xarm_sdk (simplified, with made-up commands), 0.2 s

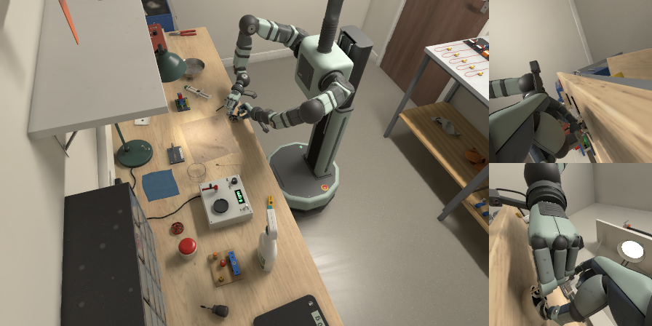R 516 22 48, 52 48 -70, 38 61 70, 40, tips 12 3 104, 13 76 106, 5 37 63, -8 34 56. L 481 24 27, 79 -32 -51, 34 94 -7, 0, tips 15 -32 90, 16 -44 92, 5 -37 55, -9 -35 48. Base. Camera 832 1123 1115, -21 -58 -79, -95 32 2
right.set_servo_cartesian([515.8, 22.1, 47.9, 135.1, 7.6, 140.4])
right.set_gripper_position(426)
right.move_thumb(12.5, 3.2, 104.3)
right.move_index(12.6, 75.7, 105.6)
right.move_middle(5.1, 36.6, 62.6)
right.move_ring(-8.4, 33.8, 55.6)
left.set_servo_cartesian([480.8, 24.0, 26.9, -172.7, 58.7, 166.6])
left.set_gripper_position(0)
left.move_thumb(14.9, -32.0, 90.5)
left.move_index(15.8, -43.7, 92.0)
left.move_middle(5.4, -37.0, 54.7)
left.move_ring(-8.8, -35.5, 48.3)
base.move(0.0, 0.0, 0.0)

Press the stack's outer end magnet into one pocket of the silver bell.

right.set_servo_cartesian([516.0, 22.1, 47.3, 135.0, 7.6, 140.4])
right.set_gripper_position(456)
right.move_thumb(12.5, 0.3, 104.2)
right.move_index(12.1, 75.6, 104.9)
right.move_middle(5.2, 36.6, 63.3)
right.move_ring(-8.3, 33.8, 55.8)
left.set_servo_cartesian([480.9, 24.7, 27.3, -172.7, 58.7, 166.6])
left.set_gripper_position(5)
left.move_thumb(16.1, -36.1, 88.4)
left.move_index(16.2, -38.9, 89.1)
left.move_ring(-8.8, -35.5, 48.2)
